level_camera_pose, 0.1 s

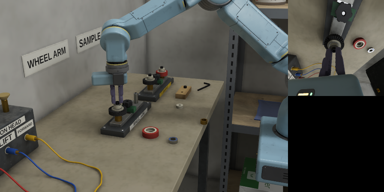R -88 383 974, 0 100 0, 99 1 13, 10. Camera 1337, -1 36 93, 100 3 0
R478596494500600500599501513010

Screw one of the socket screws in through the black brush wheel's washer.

R478596493499600500595501467000
